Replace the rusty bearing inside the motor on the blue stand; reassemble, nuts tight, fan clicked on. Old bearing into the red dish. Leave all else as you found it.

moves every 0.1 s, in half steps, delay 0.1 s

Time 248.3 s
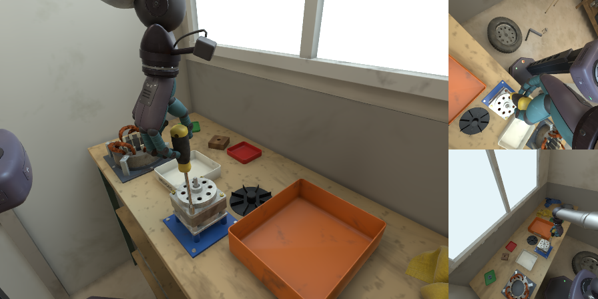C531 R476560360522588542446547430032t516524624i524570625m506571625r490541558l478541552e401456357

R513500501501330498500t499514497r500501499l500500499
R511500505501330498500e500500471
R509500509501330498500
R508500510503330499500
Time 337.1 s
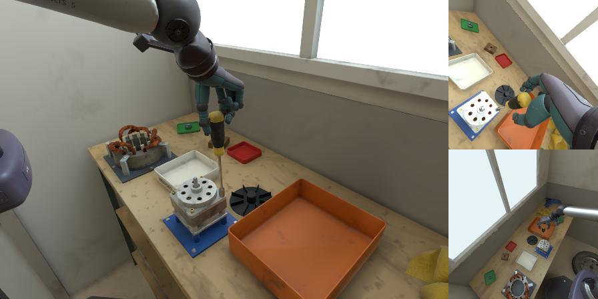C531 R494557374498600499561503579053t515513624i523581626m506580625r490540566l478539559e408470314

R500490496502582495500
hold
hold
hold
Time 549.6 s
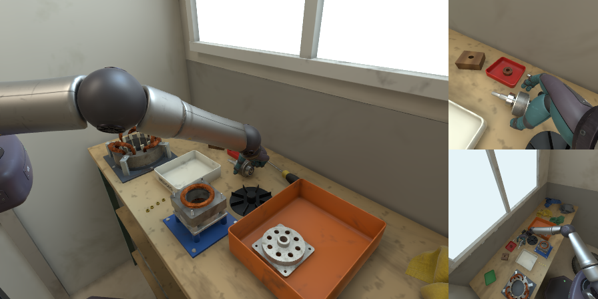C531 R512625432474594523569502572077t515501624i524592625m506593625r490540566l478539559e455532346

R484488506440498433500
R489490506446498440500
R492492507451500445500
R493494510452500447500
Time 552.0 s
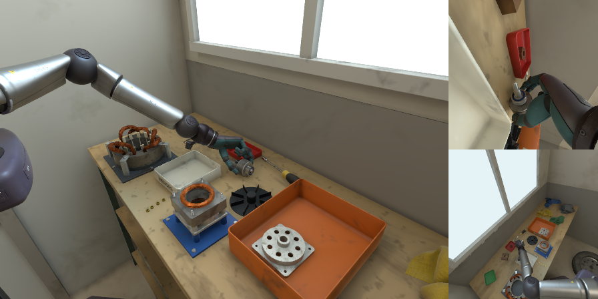C531 R510627433551570451569500572057t515511624i524582625m506582625r490540566l478539559e394537436

Rt500506500i500497500m500497500
Rt501520497i499490499m500490498r500500498l501500498
Rt502532493i499482498m500483496r500500497
Rt503534491i498481497m500482495l501500497
Rt503536491i498480497m500480495r500500497
Ri498480496r500500497l500500498
Rl500500498
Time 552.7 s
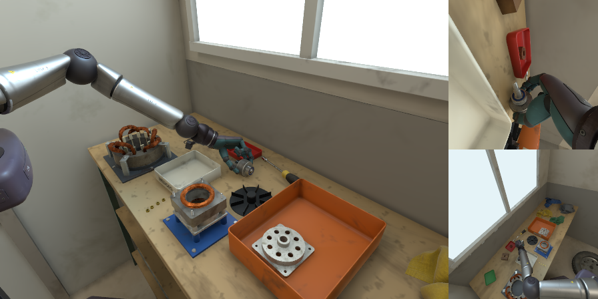C531 R510627433551570451569500572051t515514624i524580626m506581625r490540563l479539556e394537436

Rt503536490r500500497l500501498
hold
R500500496r500501497l500501498
R501500494
hold
Rr500501498l500501498
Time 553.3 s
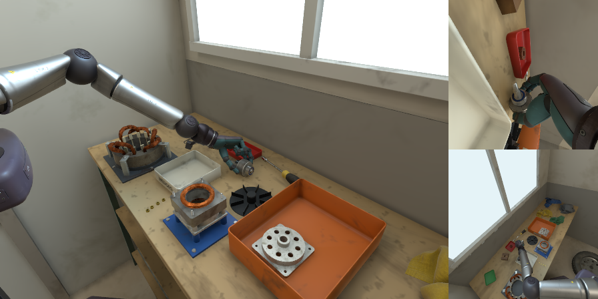C531 R510627433551570451569500572051t515514625i524579625m506580625r490541558l479541553e394537436

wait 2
R501492494501500503500r499502499
R501484492504500506500
R504480491516502518500
R505478489527500528500
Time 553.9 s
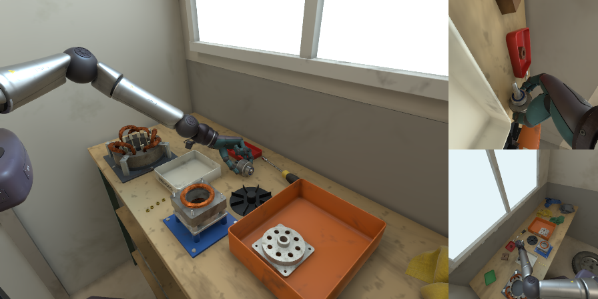C531 R510626433550571451569501572051t516514625i524579625m507580625r490543556l478542551e395535436

R506476492539500540500
R507474494547500546500
R508472497552500550500
R510472498554500551500
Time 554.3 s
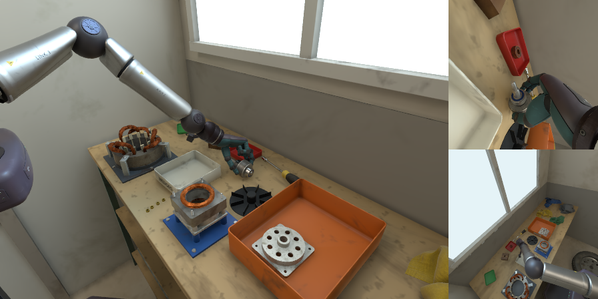C531 R510626431536585462570502571051t516514625i524579625m507580625r490543556l478542551e415514423

R512472499554498551500
R514472498556498552500
R518472495557500552500e618556231
R519472491562502557500e589596251
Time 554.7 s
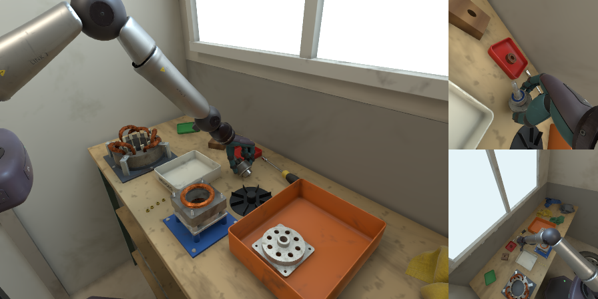C531 R510625431511598486569502572051t515514625i524579625m507580625r490543556l478542551e441503386

R518476489565502560500e564630287
R517480488565500560500
R517484488560500556500
R512490488551500547500
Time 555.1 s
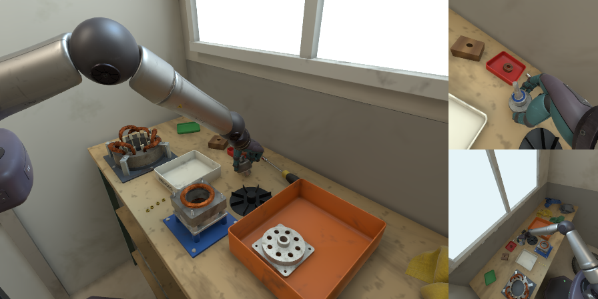C531 R511623432481597516569502572051t515514625i524579625m506580625r490543556l478542551e453518353

R509492491542502539500
R503496493534502531500
R502496495528502526500
R500500496524500524500t505537490m499482495
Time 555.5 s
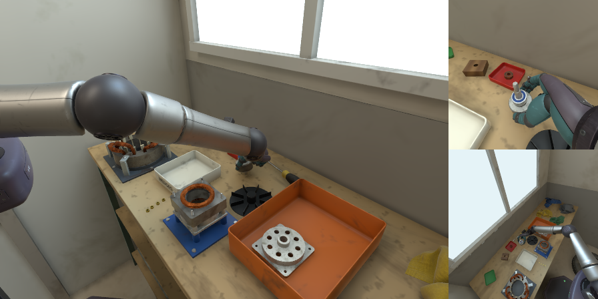C531 R512622431461584538570500572051t514514625i524579625m506580625r490543556l478542551e454535343

R502500496522500523500
R500500496518500519500
hold
R498496499506500505500
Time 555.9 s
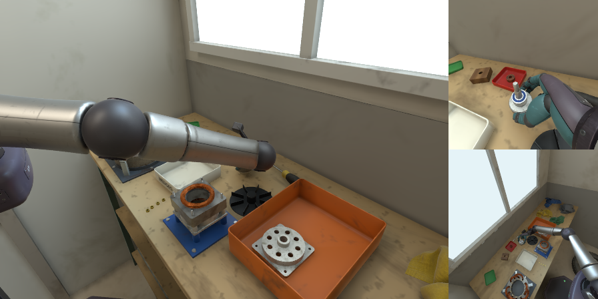C531 R512622431451573547570500572051t514514625i523579625m505580625r490543556l478542551e454544343

hold
hold
R498496499
hold
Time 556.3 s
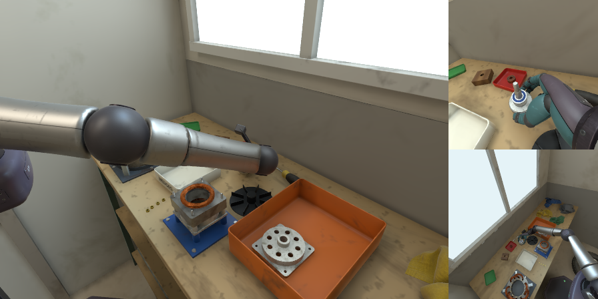C531 R512622431449571549570500572051t514514625i523579625m505580625r490543556l478542551e454546343

R497496501
R496498505498500499500
R494500508
R493502510496500500500
hold
R496498505t506537490
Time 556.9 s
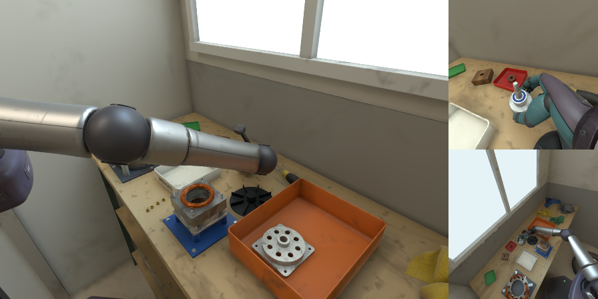C531 R512623432450571549570500572051t514514625i523579625m505580625r490543556l478542551e454546344

R497496501
hold
hold
hold
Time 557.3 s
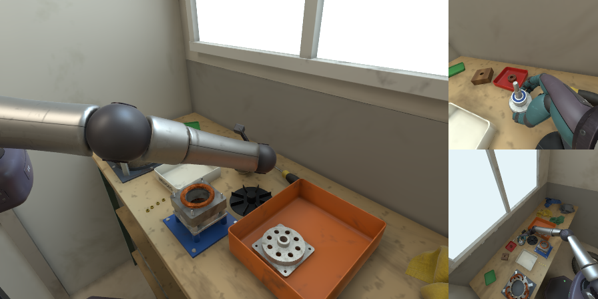C531 R511623432449572548570501572051t515514625i523579625m505580625r490543556l478542551e454546344

hold
R497494501
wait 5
R498496499
R498498499
R498500499
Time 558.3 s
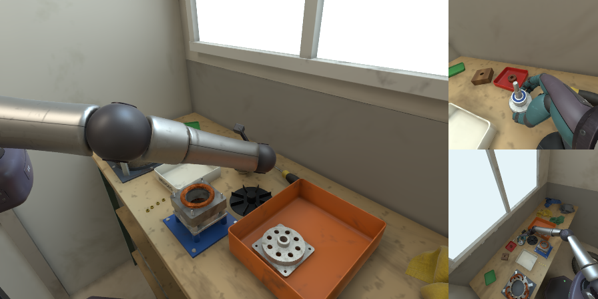C531 R511623433449572548570501572051t515514625i523579625m505580625r490543556l478542551e454546344

R498500499
R498502499
hold
R496502498
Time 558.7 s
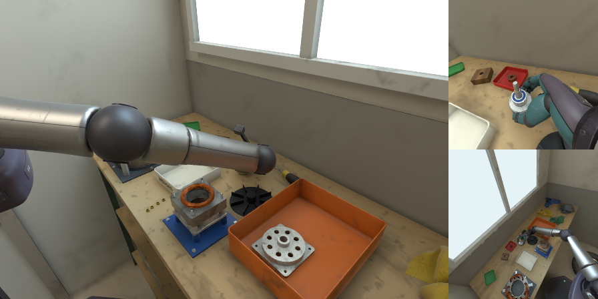C531 R511624433449572548570501572051t515514625i523579625m505580625r490543556l478542551e454546345

R496504498
hold
R498494499
hold
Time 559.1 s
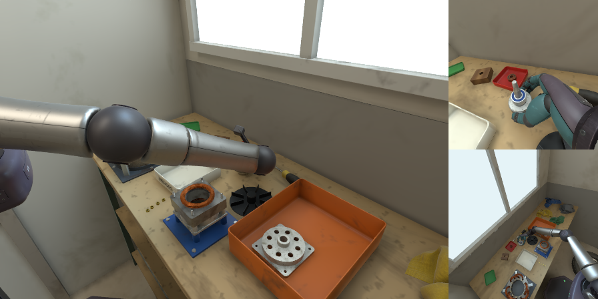C531 R511624433450572548570501572051t517514625i524579625m505579625r490543556l478542551e454547345

hold
Rt502537490
hold
hold
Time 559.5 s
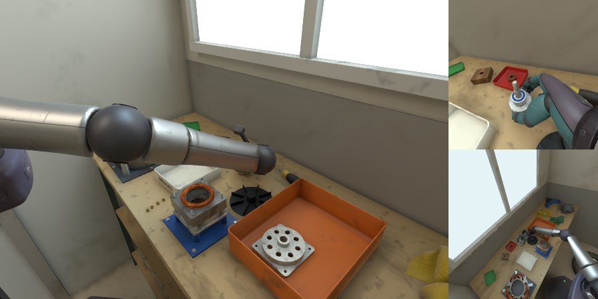C531 R511624433449572548570501572051t516514625i523579625m505579625r490543556l478542551e454547345

R497498501t501525495i499488498m501489497
Rt501506500i500497500m500497500
Rt501498500i500502500m500501500
Rt501497500i500504500m499503500
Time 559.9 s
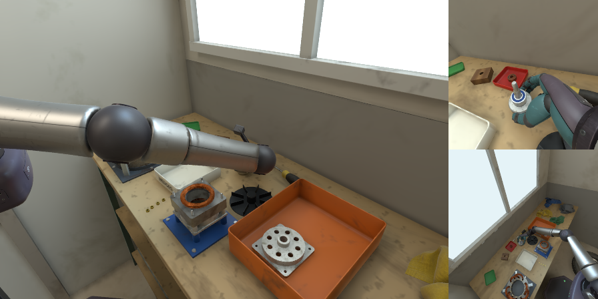C531 R511624433449572548570501572052t516513625i524579625m506580625r490543556l478542551e454547345

Rt501493499i500507500m500507500r500499501l500500501
R496500498t500486499i500514500m500516500r500498504l500498504
Rt499489499i500509500m501510500r500499503l500499503
Rt499495500m501505500r500499506l501498505
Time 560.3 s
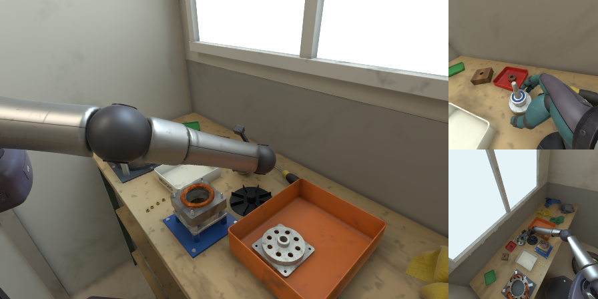C531 R511624433449572548570501572075t516502624i524591626m505591626r490541558l478540553e454547345

Rt499501500m501499500l501500503
Rr500500502l500500503
Rr500500502l500500502
Rt500501500r500500502
R501492498
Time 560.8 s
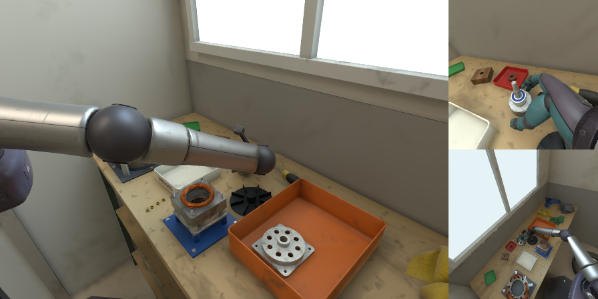C531 R511624433449572548570501572077t515500624i524592625m506593625r490541563l478540558e454547345

R510478487r500500502l501500501
R521460479497500497500
R526438472490500489500r500499501
R519420478479500477500r500499501
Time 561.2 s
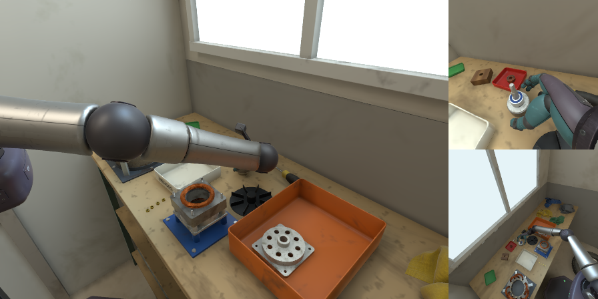C531 R513621431450572547570501572077t515501624i524592625m506593625r490541565l479540559e454545345

R500406496462500458500l500499501
R480400511447498443500
R465400524437498432500
R460406526435498431500
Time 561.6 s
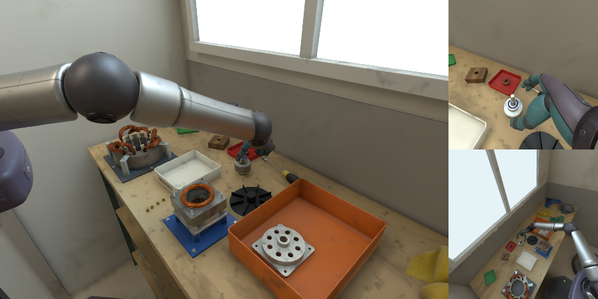C531 R514609430466589532570501572077t515501624i524592625m506593625r490540566l478539560e454526343

R466420522444500439500
R475434515456500451500
R485456509
R492474503486500483500
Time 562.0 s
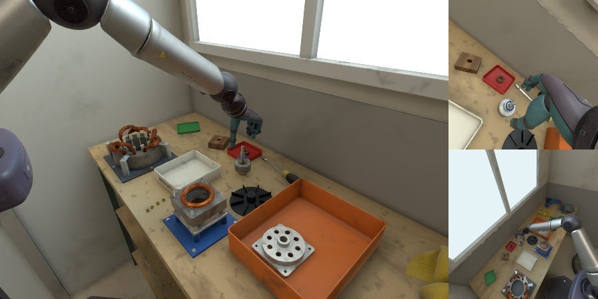C531 R511598432495600504570500572077t515501624i524592625m506593625r490540566l478539560e444495359

hold
hold
hold
hold
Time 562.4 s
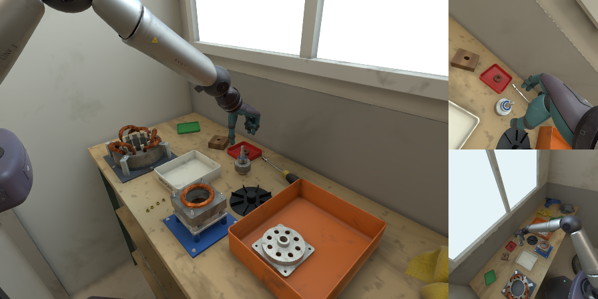C531 R510596432500600500570500572077t515501624i524592625m506593625r490540566l478539560e440489365

R497514501t500510500i500492500m500492500
R497530501t500514500i500488500m500488500
R497546501t500513500i500488500m500488500
R497554501t500512500i500488500m500488500
R497556501t500510500i500488500m500488500
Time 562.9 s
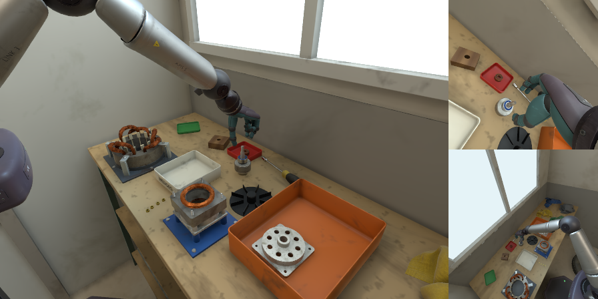C531 R510599433500600500570500572054t515513624i524581625m506582625r490540566l478539560e441491366

R497554501500500500500t500509500i500488500m500488500
R497548501t500508500i500494500m500494500
R497538501t500502500i500496500m500496500
R498532499t500502500m500498500
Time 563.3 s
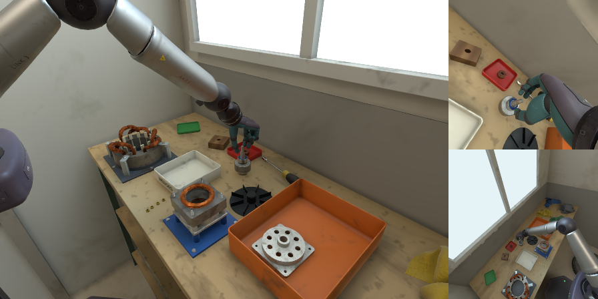C531 R510608433500600500570500572030t515524624i524568626m506568626r490540566l478539560e444496367

R498524499i500497499m500498499
R498516499t501512497i499493498m500493497r500501498l501501498
R498508499t500504499i500498499m500497499r500500499l500501500
Rt501511497i499495499m500495498r500500498l500501498
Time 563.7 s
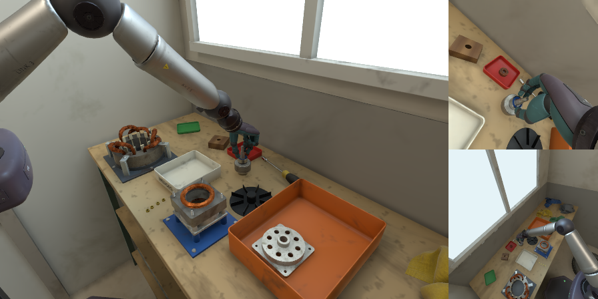C531 R510612433500600500570500572023t515527624i523564625m506565624r490540566l479539559e445499368

Rt499495502i501504502m500504502r500500501l500500501
hold
Ri501504501
Rt500504501i500494500m500496501
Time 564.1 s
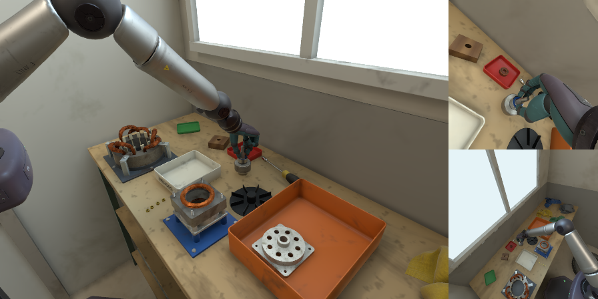C531 R510613433500600500570500572020t515530624i524565626m506565625r490540566l479539559e445500368

Rt500506500m500495500
Rt500507500m500494500
Rt500506500i500493500m500494500
Rt500505500i500494500m500494500
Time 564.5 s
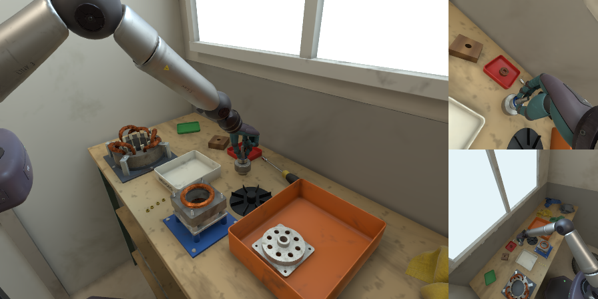C531 R510613433500600500570500572012t515533625i524560626m506561626r490540566l479539560e445500368

Rt500501499i500498499m500494499
Rt501510496i499495497m500496497r500500499l500500499
Rt502520492i498491496m499493495r500500497l500500497
Rt502521492m499493496l501500497
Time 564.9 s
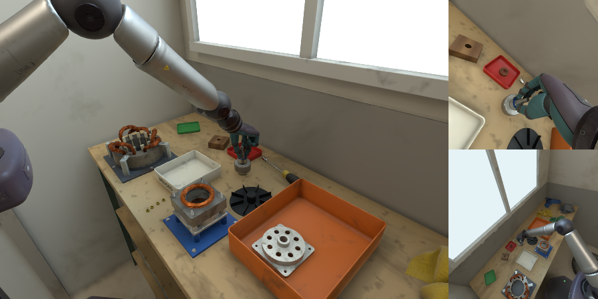C531 R510613433500600500570500572008t515534625i524557626m506557626r490540566l479539560e445500368

Rt502518493r500500497
Rt502517494r500500497l501501498
Rl501501498
Ri497490497r500500497l500500498
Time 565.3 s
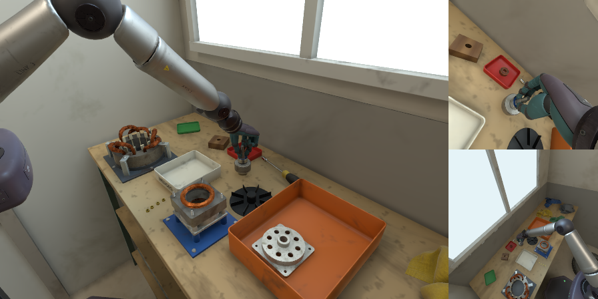C531 R510613433500600500570500572005t515537624i525557625m506557625r490540562l479540556e445500368

Rt502518493i497490496m500492496r500500497l500500498
hold
Rt502519493r500501497l500501498
Rm500491496l500501498
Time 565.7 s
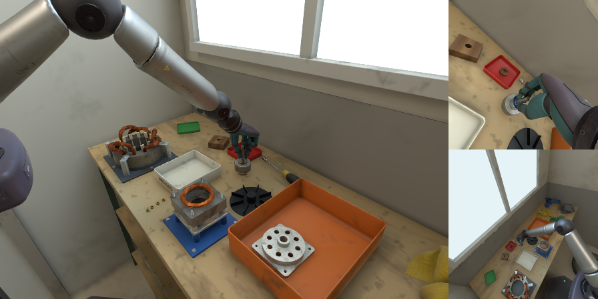C531 R510613433500600500570500572005t515537624i524556625m506557625r490540559l479540553e445500368

Ri497489496
Rr500501499l500501499
Rt502520492l500501499
hold
Rr499501499
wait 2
R498490499
R498476499
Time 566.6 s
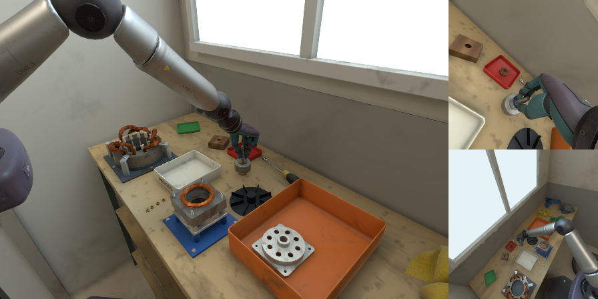C531 R510613433500600500570500572005t515537624i524557626m506558625r490542556l478542551e445500368

R498450499
R500418500t503522491i498487495m499489495r500501500
R500386500t503524490i497486494m499488494
R497362497
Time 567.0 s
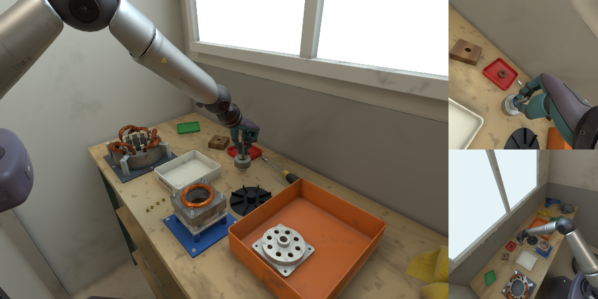C531 R510606433500600500570500572005t515537624i524556626m506558625r490543556l478542551e444496368

R492352488
R485352475m500489494
R470372451
R455396425
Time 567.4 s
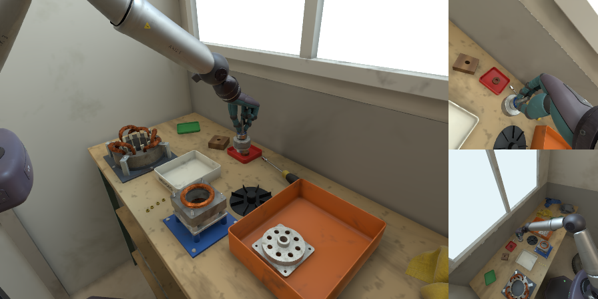C531 R509586431500600500570500572005t515537624i523557626m506557625r490543556l478542551e437484364

R443430399
R434458384
R428478377
R426490374
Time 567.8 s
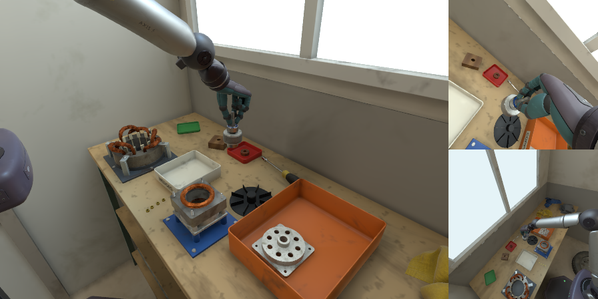C531 R501575417501600500570499572005t515537624i523557626m506557625r490543556l478542551e428473353

R426494374
R424494373
R426494374
R426496374
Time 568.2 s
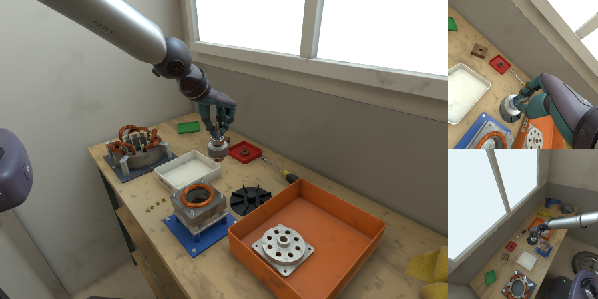C531 R490575398501600500570499572005t515537624i523557626m506557625r490543556l478542551e419468337

R428502379
R433510391
R451524420
R471536454
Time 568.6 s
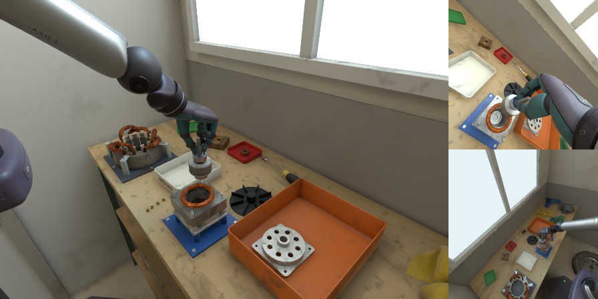C531 R480576380501600500570500572005t515537624i523557626m506557625r490543556l478542551e409466322

R486534483
R494522495
hold
hold
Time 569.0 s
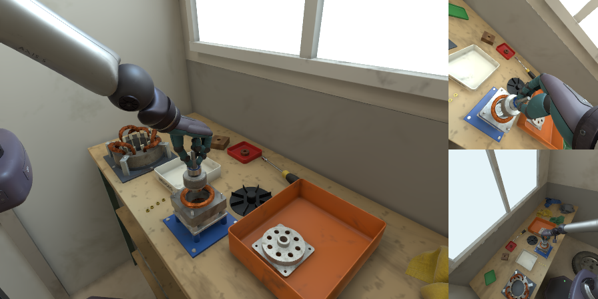C531 R478581376500600500570500572005t515537624i523557626m506558625r490543556l478542551e409468317

hold
hold
R496502500
R496512500501500498500
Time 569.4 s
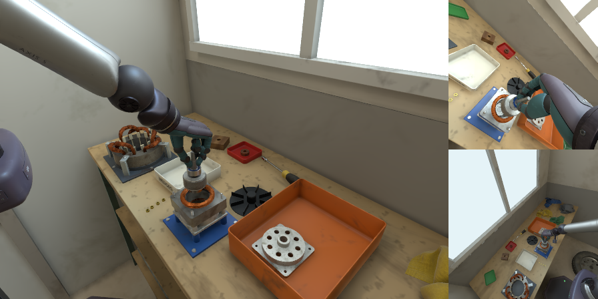C531 R478582376500600500570500572005t515537624i523557626m506558625r490543556l478542551e409468317

R496524500
R496530498
R496534498
R496534498
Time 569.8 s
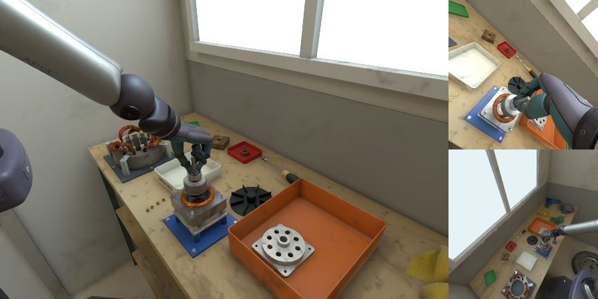C531 R477586376501600500570499572005t515537624i523557626m506558625r490543556l478542551e411470316

R496524498
hold
hold
hold
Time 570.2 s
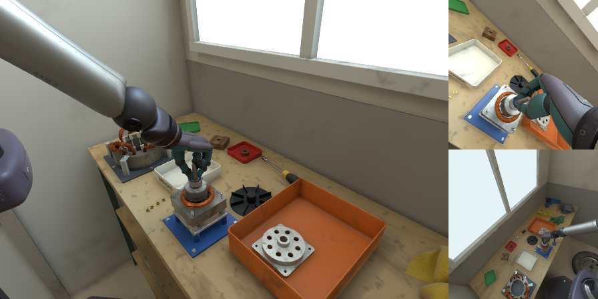C531 R477590376501600500569499572005t515537624i523557626m506558625r490543556l478542551e415473316

hold
hold
R497498501
R497502501
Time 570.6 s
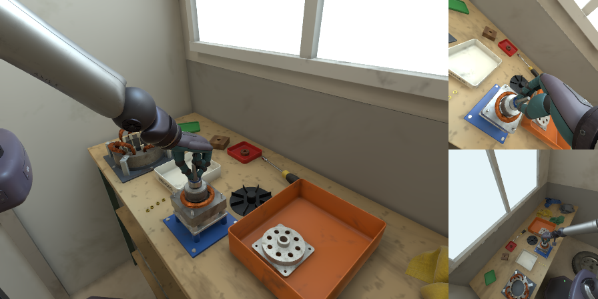C531 R477590376501600500570499572005t515537624i523557626m506558625r490543556l478542551e415473316

R498506499
R498508499
R498508499
R497508501
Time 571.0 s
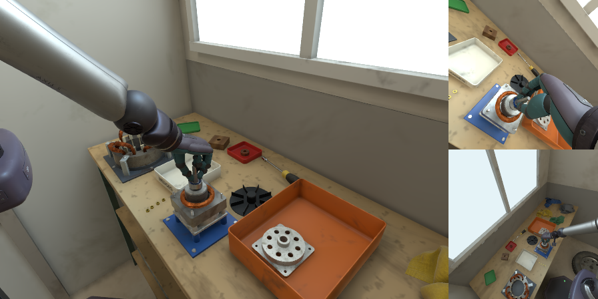C531 R477592376501600500570499572005t515537624i523557626m506558625r490543556l478542551e416474316

R497508501
R497508501
R498508499
R496510498
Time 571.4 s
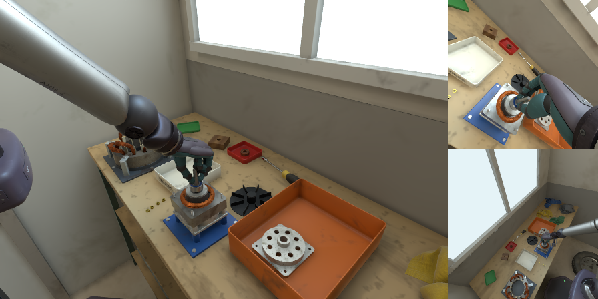C531 R477594376501600500570499572005t515537624i523557626m506558625r490543556l478542551e417475315

R496510498
R496510500
R497510501
R497508501
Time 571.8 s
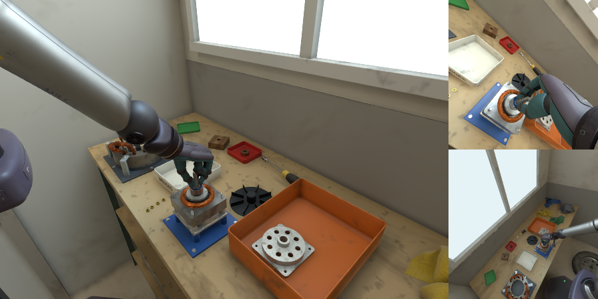C531 R477596376501600500570499572005t515537624i523557626m506558625r490543556l478542551e419477315

R498508499
R498508499
R496510498
R496510500
